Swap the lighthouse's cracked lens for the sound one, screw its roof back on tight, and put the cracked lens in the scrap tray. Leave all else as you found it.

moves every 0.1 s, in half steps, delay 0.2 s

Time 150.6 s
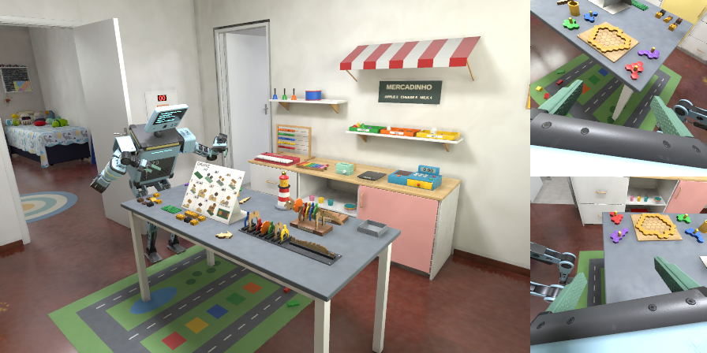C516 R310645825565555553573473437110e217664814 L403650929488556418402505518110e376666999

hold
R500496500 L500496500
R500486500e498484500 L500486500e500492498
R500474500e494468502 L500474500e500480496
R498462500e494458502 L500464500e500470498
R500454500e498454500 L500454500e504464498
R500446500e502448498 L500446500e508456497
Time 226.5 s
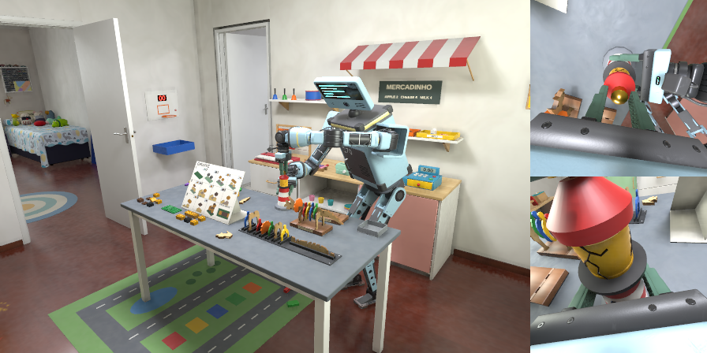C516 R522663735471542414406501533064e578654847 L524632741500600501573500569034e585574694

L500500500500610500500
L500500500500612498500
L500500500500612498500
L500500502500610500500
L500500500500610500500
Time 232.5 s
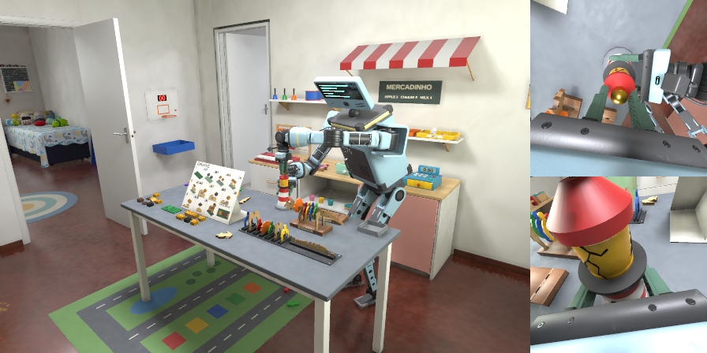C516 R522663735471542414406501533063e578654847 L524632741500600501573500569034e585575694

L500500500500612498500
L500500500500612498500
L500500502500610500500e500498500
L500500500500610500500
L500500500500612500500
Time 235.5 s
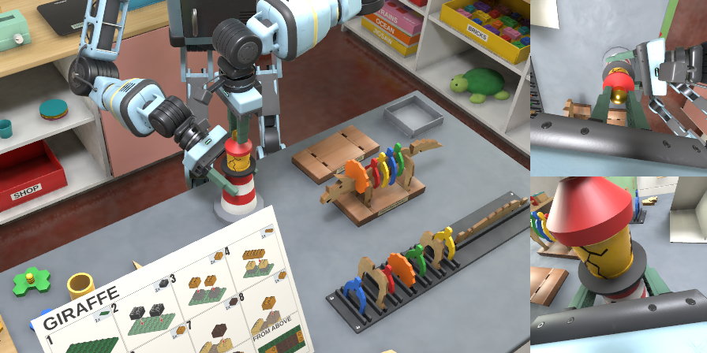C544 R499743499576542451445501416063e403734581 L494712503499600500436499577024e554654551

L502498499497398499500
L502498499497396499500
L501498497499398498500
L501498497500398500500e497482503
L502498499497396499500
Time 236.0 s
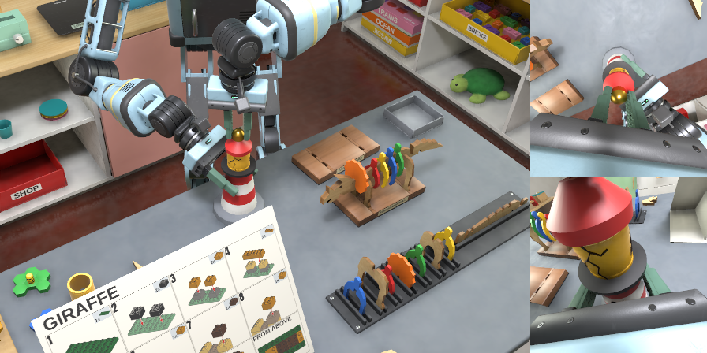C544 R499743499576542451445501416063e404734581 L494712503499600500400499491024e554653551

L502498499497396499500
L501498497500398500500
L501498497500398500500
L502498499498398501500
L502498499498398501500
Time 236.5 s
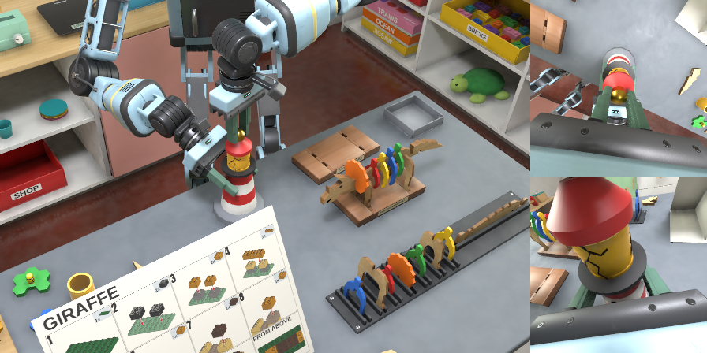C544 R499743499576542451445501416063e404734581 L494712503499600500451500413024e553649552

L502498499500396500500
L502498499500404500500
L502492499500440500500
L502488499
L502490499
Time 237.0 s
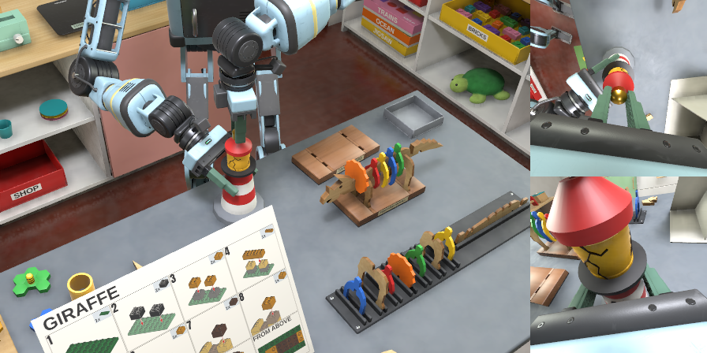C544 R499743499576542451445501416063e403734581 L494711503499600500532500405024e553647552

hold
hold
hold
R500500500500500500515
hold
hold
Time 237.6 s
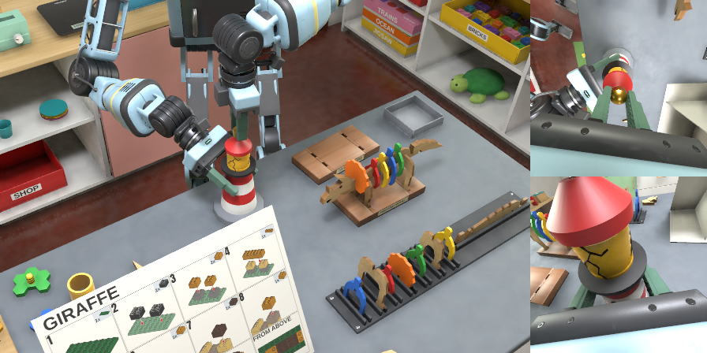C544 R499743499576542451445501416066e403734581 L494710503499600500533500406024e553646552

hold
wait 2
R484490510 L501478497499508498500
R467478522 L502458495497516499500
R457462529501500502500 L507454485491520499500
R457448529504500507500 L517466471482522498500
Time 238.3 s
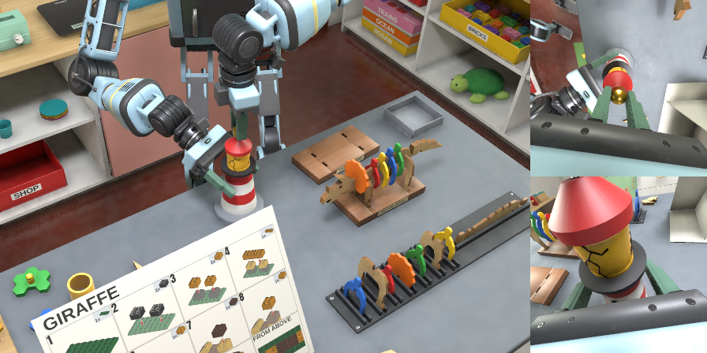C544 R496742500576542451445501417078e400734583 L494707502500600499529499404024e553644553

R472428516508500512500 L524478460476522498500
R489414506510500516500 L527490455472522497500
R500406500510498518500 L528494452470522498500
R504408499512498517500 L526494453470520498500
R505408496512500517500 L526492453470520498500
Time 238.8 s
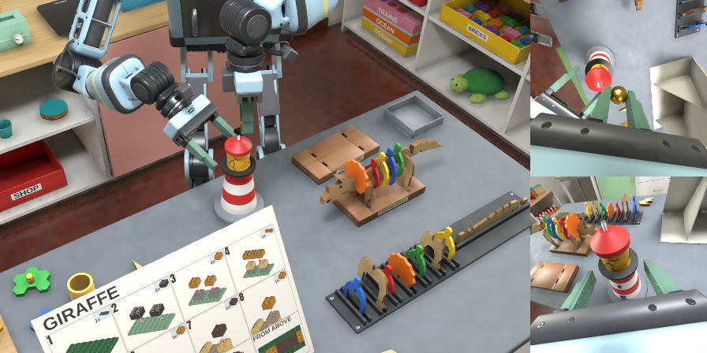C544 R489724506571552453445501417078e396727574 L499700493500598479509479403024e559640554

R503412497513500519500 L525492456470520498500
R503430497513500521500 L527492455470520498500
R503456497513500521500 L527492455472520497500
R504494499512500517500 L525492456472520499500
R502522499509500514500 L523492456472520499500e528498507
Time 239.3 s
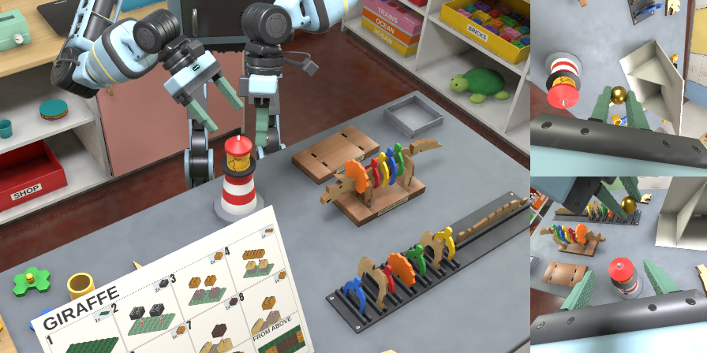C544 R490701505561569461445501417078e404711555 L507698480496588453490452413024e568639556

R500522500 L523492456472520497500e526498508
R500508500501500502500 L522490459472518497500e525506504
L517492469478514499500
L512496479485512499500
L507498489491506499500
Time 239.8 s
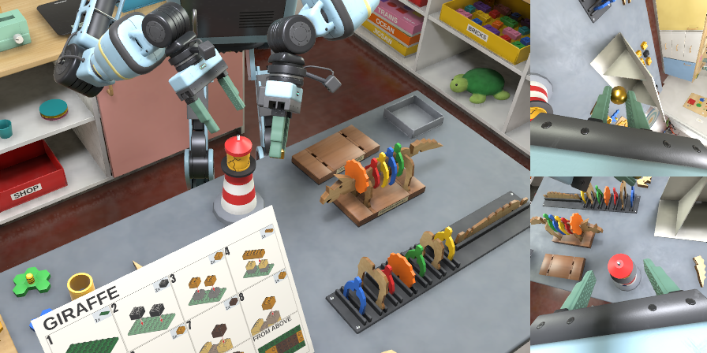C544 R490704505555576465445501417078e406710554 L513696469487573433475432431024e575641558

hold
hold
R509518495
R518540490
R523552486
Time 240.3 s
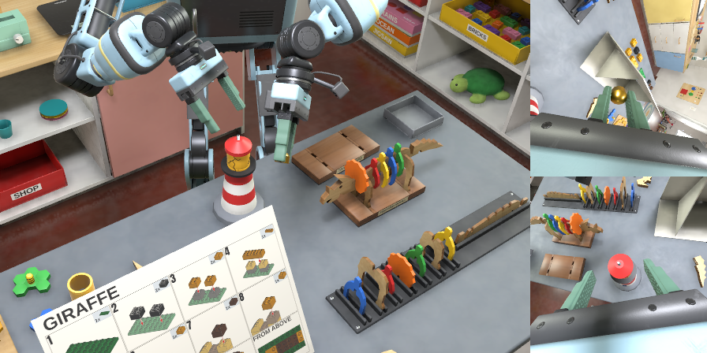C544 R490704505555576464445501417078e406710554 L514696467485569430472429436024e576641558

R522554484
R519544487
R513530494
R508514497
hold
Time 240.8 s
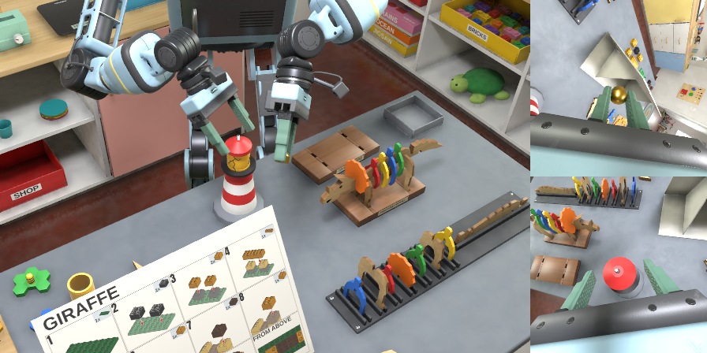C544 R496717501555576465445501417078e409715556 L514696467485569430472429436024e576641558

hold
R498500501500500500471
hold
hold
hold
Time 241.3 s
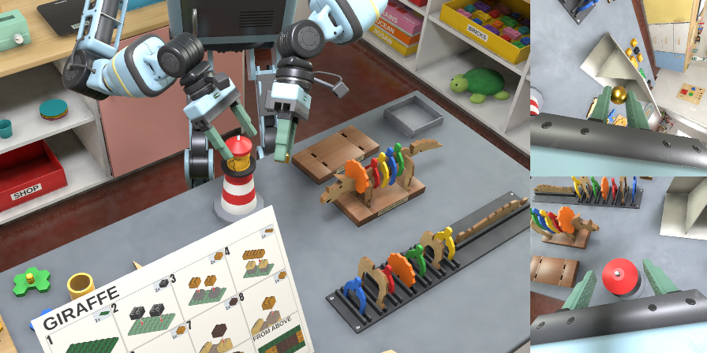C544 R496718501555576465445501416062e409715557 L514696467485569430472429436024e576641558

hold
hold
R500480500500500500493
R499458498
R495434498500498500500
R487420498
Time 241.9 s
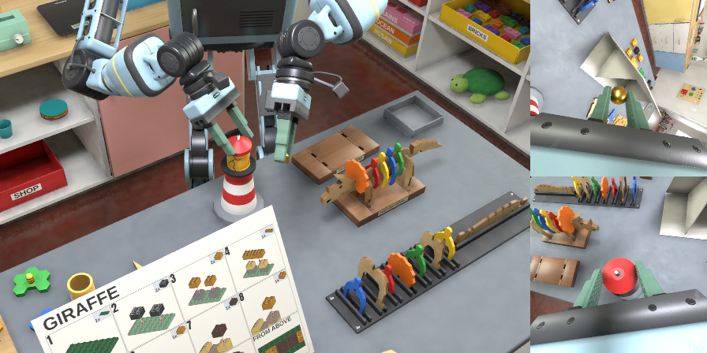C544 R496715501555576465445501417053e410713555 L514696467485569430472429436024e576641558

R461416497500496500500
R437432494500492500500
R426478494500490500500
R430528494500490500500e448520528
R450572496
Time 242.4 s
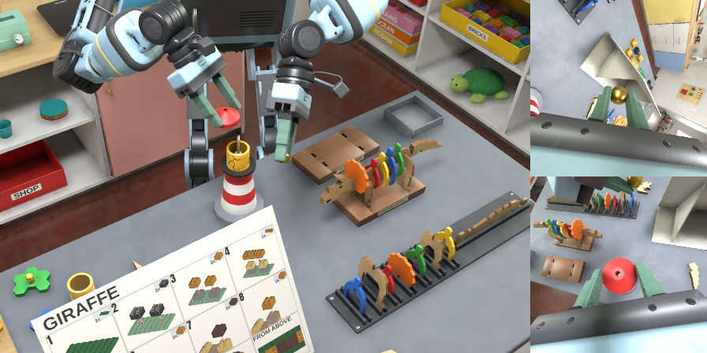C544 R486696500556576467449500414052e403704551 L514696467485569430472429436024e576641558

R467596496500496500500
R474602498500496500500
R474604498
R474606498500498500500
R475604500500496500500
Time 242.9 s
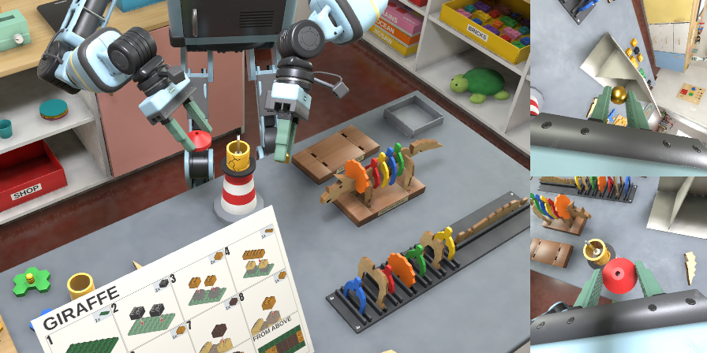C544 R475718499558576470454501411052e393716563 L514696467485569430472429436024e576641558

R477602500
R476596498500498500500e492530539
R480578498498498501500
R487554500498498501500
R494528500
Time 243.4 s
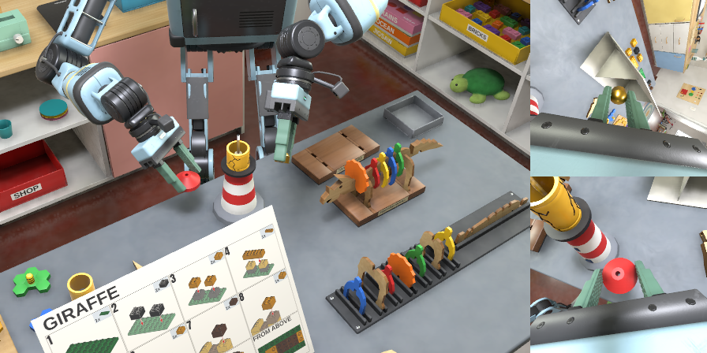C544 R468746498559576472456501410052e389723574 L514696467485569430472429436024e576641558

hold
hold
hold
hold
R500518500
R500538500
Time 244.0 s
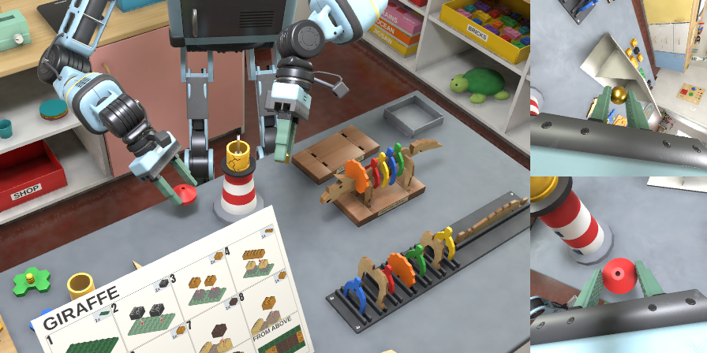C544 R467751498559576472457500410052e389724575 L514696467485569430472429436024e576641558

R501548502
R500548500500500500500
R500540500
R500526500
hold
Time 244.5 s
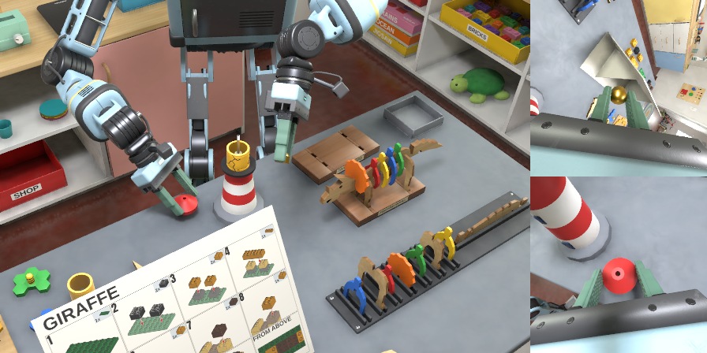C544 R467762498559576472457501410052e390727577 L514696467485569430472429436024e576641558

R500502500
hold
hold
R500502500500500500526
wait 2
R500502500
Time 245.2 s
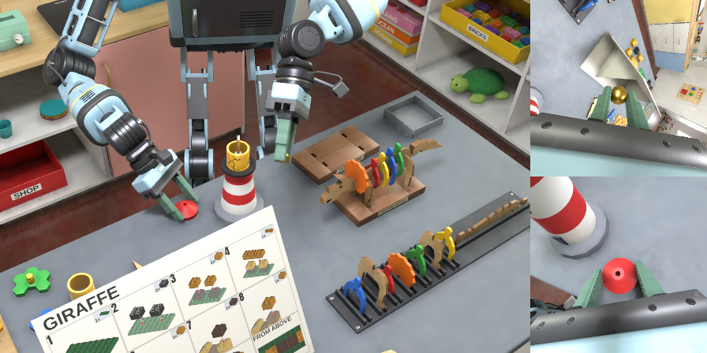C544 R467764498559576472457501410059e391727578 L514696467485569430472429436024e576641558

hold
hold
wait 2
R489482506
R479460512500500500492
R479434520
